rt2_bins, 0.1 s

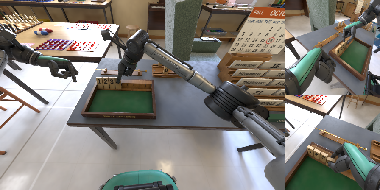R 589 74 65, -28 43 -86, 95 0 -32, 1, tips 15 34 124, 16 56 125, 7 45 63, -11 42 56, -22 42 51. L 573 273 84, -53 -48 -70, -75 65 13, 0, tips 21 -44 81, 18 -48 125, 6 -43 74, -10 -40 66, -22 -39 60. Base. Head -5 33. Camera 220 -7 387, 63 -7 -77, -8 -100 3

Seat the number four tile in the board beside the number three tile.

0 129 128 127 124 128 117 255 128 128 128 128 128 128 128 128 128 128 128 128 128 128 128 128 128 128 128 128 128 255 128 128 128 128 128 128 128 128 128 128 128 128 128 128 128 128 128 128 128 128
